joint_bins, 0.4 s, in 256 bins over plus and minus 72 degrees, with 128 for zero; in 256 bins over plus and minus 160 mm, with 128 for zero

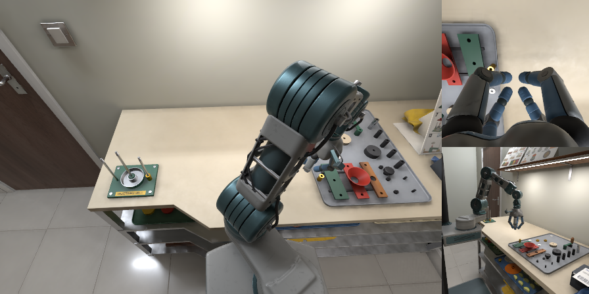R joints -31 83 12 116 0 52 -96, 411 -177 115, 0 1 -100, 71 71 0, 24, tips 0 -22 157, 22 0 157, 0 21 157, -22 0 157. Torso joints 585. Base. Head -3 52. Camera 16 159 731, 62 -3 -78, -5 -100 0

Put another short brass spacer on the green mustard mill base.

142 124 142 118 128 124 118 39 128 128 128 128 128 128 128 128 128 128 128 128 128 128 128 128 128 128
